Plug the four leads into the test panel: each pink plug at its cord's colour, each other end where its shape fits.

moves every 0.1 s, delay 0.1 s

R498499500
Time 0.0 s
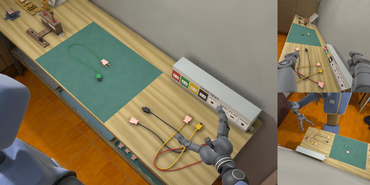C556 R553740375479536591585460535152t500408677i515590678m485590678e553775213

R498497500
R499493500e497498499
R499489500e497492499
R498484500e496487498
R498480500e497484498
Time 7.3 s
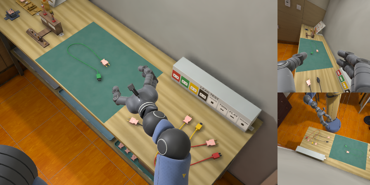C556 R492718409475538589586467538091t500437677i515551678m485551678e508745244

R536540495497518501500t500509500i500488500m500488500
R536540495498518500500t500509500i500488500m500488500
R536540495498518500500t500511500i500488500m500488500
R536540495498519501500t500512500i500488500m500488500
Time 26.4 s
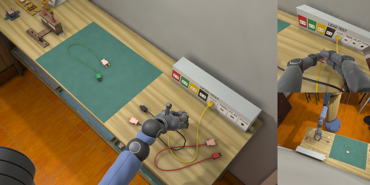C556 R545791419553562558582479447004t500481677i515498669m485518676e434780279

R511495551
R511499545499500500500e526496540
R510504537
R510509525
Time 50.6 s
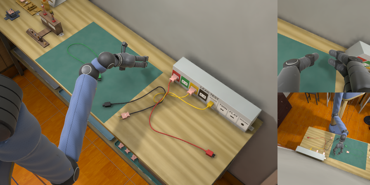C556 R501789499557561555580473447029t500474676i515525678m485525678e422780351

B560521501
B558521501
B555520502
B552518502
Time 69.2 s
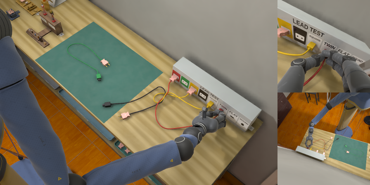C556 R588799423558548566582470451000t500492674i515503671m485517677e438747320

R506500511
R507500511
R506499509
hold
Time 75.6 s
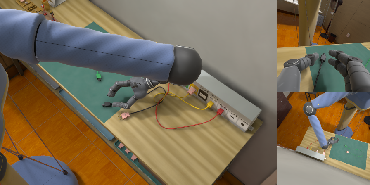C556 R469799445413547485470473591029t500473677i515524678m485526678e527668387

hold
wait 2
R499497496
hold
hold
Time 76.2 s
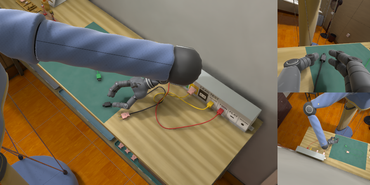C556 R469799445413548485470473591029t500473677i515524678m485526678e527668387

R498498498
R496502498
R492507498
R489512499
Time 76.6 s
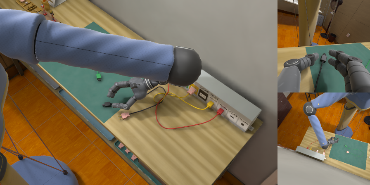C556 R468800444413548485470473591029t500473677i515524678m485526678e527668386

R487515499
R488514499
R490511500
R493507499500501500500
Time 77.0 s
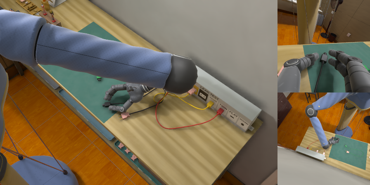C556 R464806444413547485470473591029t500473677i515524678m485526678e525676385

R495503499
R497501499
hold
hold
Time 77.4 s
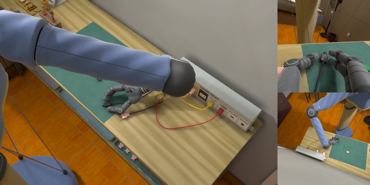C556 R462808445413547486471473592029t500474677i515524678m485526678e524680385

R498499501
R498499502t500500499
hold
R498499500
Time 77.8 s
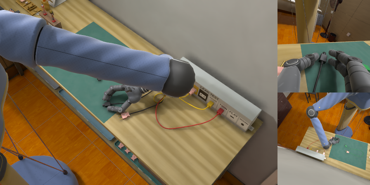C556 R462808445413547486471473592029t500474676i515524678m485526678e524680385

hold
hold
Rt500498501i500490500m500489500
Rt500504500i500481493m500481493
Rt500518497i500481493m500481493
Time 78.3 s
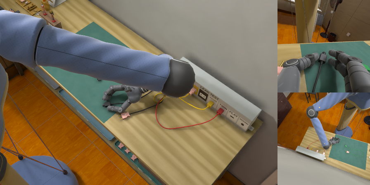C556 R462808446413547486471473592027t500474676i515523678m485523678e524680385

Ri500482492m500482492
Rm500482492
Rm500481491
hold
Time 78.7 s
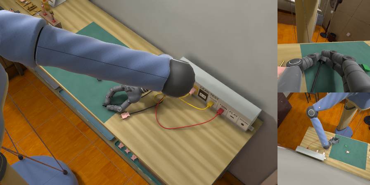C556 R462808446413547486471473592006t500479677i515500670m485515676e524680385

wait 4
R499499499
hold
hold
R500494499
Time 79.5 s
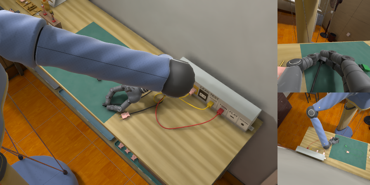C556 R462808446413547486471473592005t500479677i515498669m485515676e524681385

R501487499
R503481499e506476505
R503477499e508470509
R503476500e505476503
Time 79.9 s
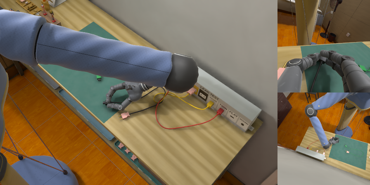C556 R463804446413547486471473592005t500479677i515498669m485515676e525675385

R504478499500502500500e502488491
R506482498500504500500e499497481
R507484496500505500500e497503476
R507484497501505501500e496507476
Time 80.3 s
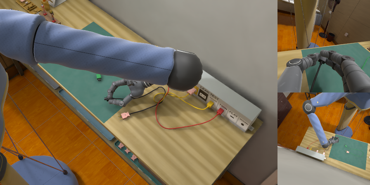C556 R465796446413548488473473592005t500479677i515498669m485515676e527668382

R509485497501506501500e493513471
R515486496500510500500e489517460
R520487494499515500500e486516453
R524487493500517501500e483512451
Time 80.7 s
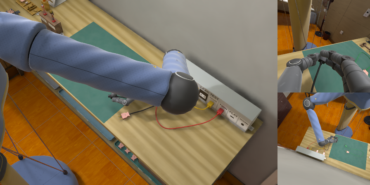C556 R472789445412548500485473595005t500479677i515498669m485515676e523673365

R526487493500519501500e481511451
R527487494500520500500
R527488494500520500500
R527487494501520500500
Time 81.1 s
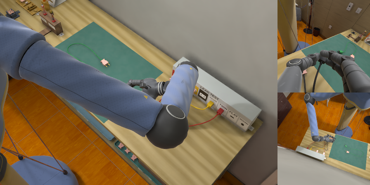C556 R482785443415548521508473596005t500479677i515498669m485515676e513678342

R527487494501520500500
R527487494500520500500
R526487495500520500500
R526487495500520500500e464530467
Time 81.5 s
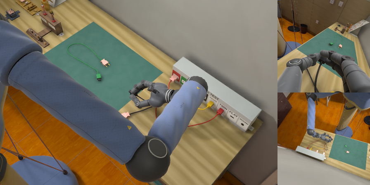C556 R496779441426548547539473588005t500479677i515498669m485515676e500684322

R526488495501520500500e460535470
R526488496501520500500e462531474
R526487496500520500500
R526488496500520500500
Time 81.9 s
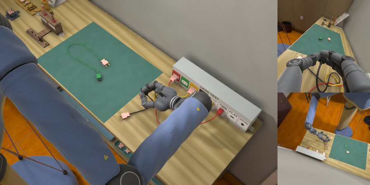C556 R508774439443548566562472574005t500479677i515498669m485515676e483696308

R527488495500520500500e462531486
R530492493501520500500e461538492
R534497490501519500500e467532495
R540503485500519499500e475522496
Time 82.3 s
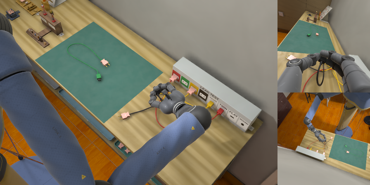C556 R521771436463547580580473553005t500479677i515498669m485515676e466707301

R544507481500519499500
R545510478500519500500
R547511477500519500500
R547511478500519499500
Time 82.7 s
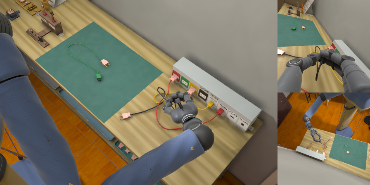C556 R538773428483547586591473533005t500479677i515498669m485515676e456715300

R548511478499519499500
R547511479499519499500
R547511479499519499500
R547511479499519499500
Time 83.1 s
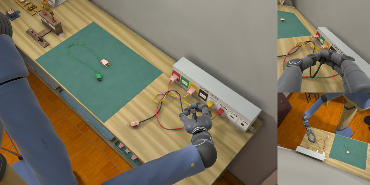C556 R559779418506547588596473508005t500479677i515498669m485515676e451721301

R548511479500520499500
R548511478500520499500
R547511479499519499500
R547510480499519499500
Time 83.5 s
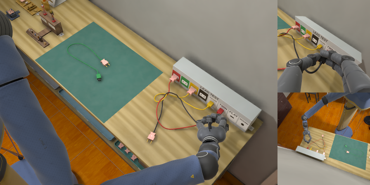C556 R580784408529547583595473482005t500479678i515498669m485515675e449728305

R546512482499519499500
R541514487499516499500
R535514493499512499500e514505516
R525515502499507499500e516501514
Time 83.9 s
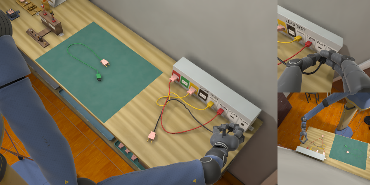C556 R601791399550547572586474457005t500478678i515498669m485515675e450734312

R516515507499504499500e515502514
R509511509e511504514
R504506506499501499500e509502510
R501502505
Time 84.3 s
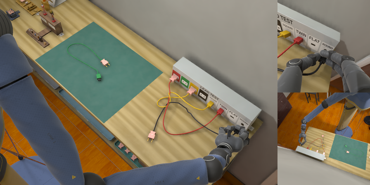C556 R608797400554547569584473453005t500478678i515498669m485515675e454735316

hold
hold
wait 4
R499498503
hold
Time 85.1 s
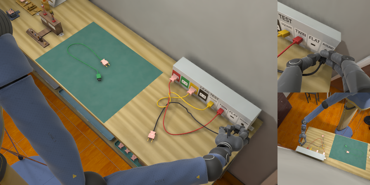C556 R608797401555547569584472453005t500478678i515498669m485515675e455735317

hold
hold
R501499503499499499500
R504500505499498499500
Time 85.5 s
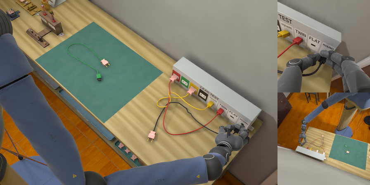C556 R608797402555547569584472453005t500478678i515498669m485515675e455735317

R505500506500498499500
R505500506500498499500
R504500505
R503500504
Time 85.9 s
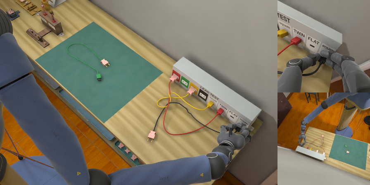C556 R611798404553547570585471456005t500478678i515498669m485515675e458734319

R501499504
R501499504
hold
R501499503
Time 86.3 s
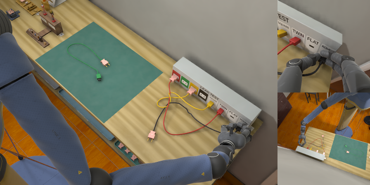C556 R612798404553547570585471456005t500478678i515498669m485514675e460734320

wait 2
R502499504
R503499506
R504499508
R504500508
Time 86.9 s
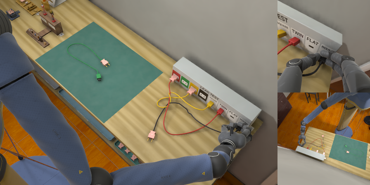C556 R612798405553547570585471456006t500478678i515498669m485514675e461734321

R505499509
R505500510
R505500509
R504500509
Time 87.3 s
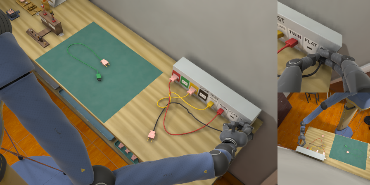C556 R614798407553547570585471456006t500477678i515498669m485513674e462734322

R504500509
R503500508
Ri500502501
Ri500503501
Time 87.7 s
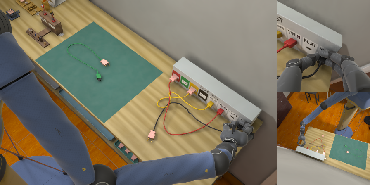C556 R615798407553547570585471456005t500477678i515497668m485513673e463733323

Ri500504502
R500499506
R499499504
R498499502
R496498501
Ri500500501
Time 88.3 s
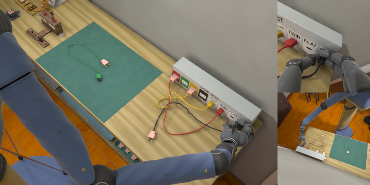C556 R614798407553547570585471456006t500477678i515497668m485513674e463734322

hold
hold
R497498501t500507498m500491497
R497497501t500501500i500501500m500499500
R497496501t500499500i500502500m500501500
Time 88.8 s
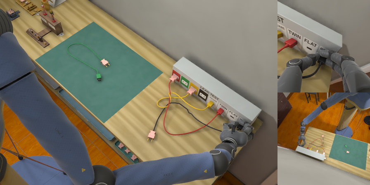C556 R614798407554547570584470455006t500478678i515498669m485514674e462734322

R496494500t500497499i500504500m500502500
R494490497t500496499i500505500m500503499
R491486494t500495499i500513503m500506500
R487484493500503500500t500498499i500517506m500509502
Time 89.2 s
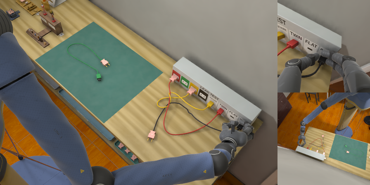C556 R613796406553547570585470456013t500474678i515501669m485517675e461733320

R483486493500507501500i500517507m500507503
R479491497500512501500t500501499i500512505m500502502
R477494500501515500500t500501500i500508503m500500502
R476497503501518501500
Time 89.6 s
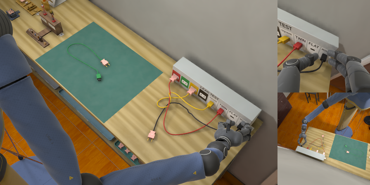C556 R608792403557548566582471450027t500472677i515518676m485525677e450738316

R476498504500519501500i500503501
R477498505500519501500
R477499505500519501500
R477499506500520500500
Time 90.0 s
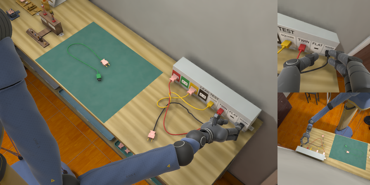C556 R597790404573549547564473428029t500473677i515524678m485525678e431750321

R477499506500520500500e467526526
R477499506500519501500
R478498505500519501500
R478499506499520501500
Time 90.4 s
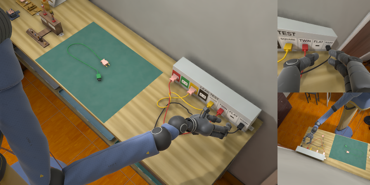C556 R589790405583550526542474413029t500473677i515525678m485525678e416761331

R478499506499520501500
R478499506499520501500
R478498505499520500500e493518542
R479498505499519500500e491522560
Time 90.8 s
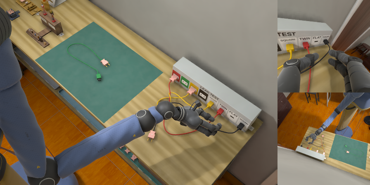C556 R581790406585552505521475405029t500473677i515525678m485525678e408769344

R479499506499519501500e492523575
R479499506499520501500e502518572
R479499506499521501500
R480499504499521501500
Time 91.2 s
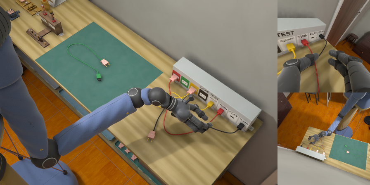C556 R571790408582553481493476403029t500473677i515525678m485525678e404777369

R480498503499521501500
R480498503499521501500
R480497504499521501500
R482497504499519501500e510497566
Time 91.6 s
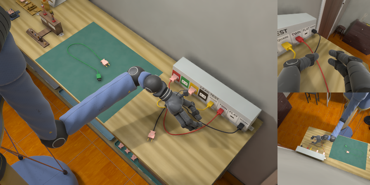C556 R562790409573555459466477409029t500473677i515525678m485525678e409779392

R484497503499517501500e500495572
R485497501500516501500e494491578
R484497502500516500500e493487581
R484497502500517500500e496482578
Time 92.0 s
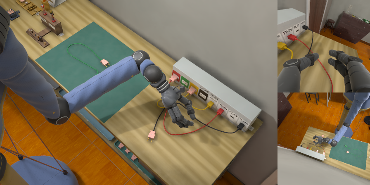C556 R555790410561556444446478419029t500473677i515525678m485525678e408778420

R483498502499518500500e500477576
R483497502499519500500e504472574
R482497502500519500500e507469572
R481496502500519500500e511465568
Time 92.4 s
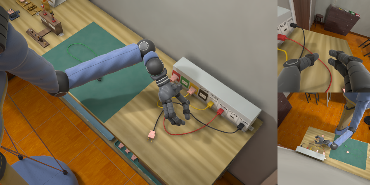C556 R547790411545557431427479435029t500473677i515525678m485525678e406769451

R481496501500520500500e515462563
R481497502500520500500e520459559
R481497501500520500500e524458553
R481496501500520501500e527457548
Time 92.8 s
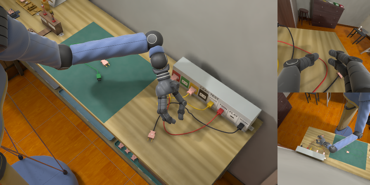C556 R540789412527559424414480454029t500473677i515525678m485525678e411755477

R481496501501520501500e530455544
R482496501501520500500e532451542
R482497501501519500500e535447540
R481497501500519500500e538445536
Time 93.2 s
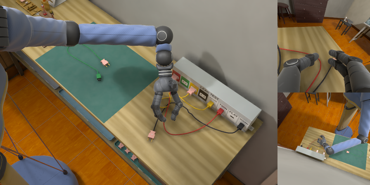C556 R530789413502560420404480483029t500473677i515525678m485525678e421737496

R481500500500518501500e538450527
R483504497501515500500e536459518
R486511494501511500500e528470510
R488516492500507500500e521479506
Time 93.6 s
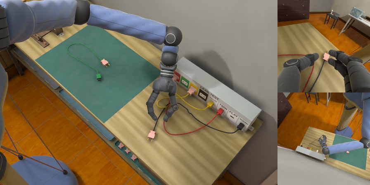C556 R522790413481561423402479507029t500473677i515525678m485525678e434717508

R491516493e515486503
R494512495e510492501
R497505497501500500500e509491501
R499501497e509491502
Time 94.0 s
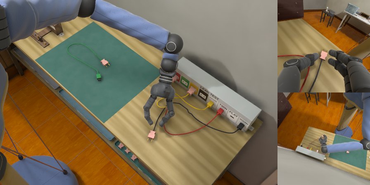C556 R518797411476561424403479513029t500473677i515525678m485525678e439710510

Re507492502
hold
hold
hold
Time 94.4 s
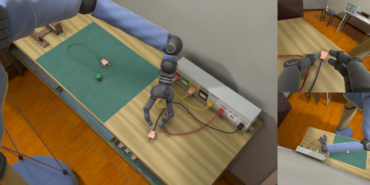C556 R518797411476562425403479513029t500473677i515525678m485525678e441707511

hold
hold
R499499498
R499499497
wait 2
